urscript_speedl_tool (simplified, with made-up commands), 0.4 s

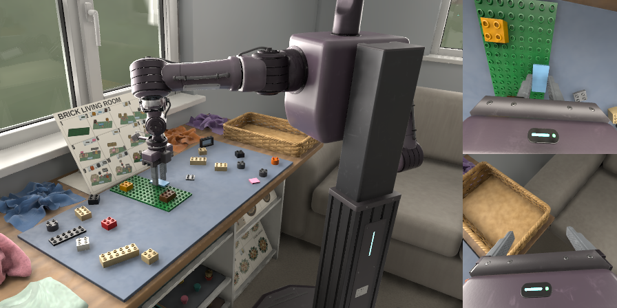R 417 525 1586, -13 74 66, 98 -1 20, 110. L -234 641 1202, 0 100 0, 49 0 87, 31. Base. Camera 683, 1 41 91, 100 -3 0

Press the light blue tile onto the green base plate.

right: speedl(in_tool([0.000, 0.000, 0.000, 0.00, 0.00, 0.00]), a=5)
right: rq_move(0)
left: speedl(in_tool([0.001, 0.004, 0.014, 0.01, 0.01, 0.00]), a=5)
left: rq_move(255)
set_base([0.000, 0.000, 0.000])
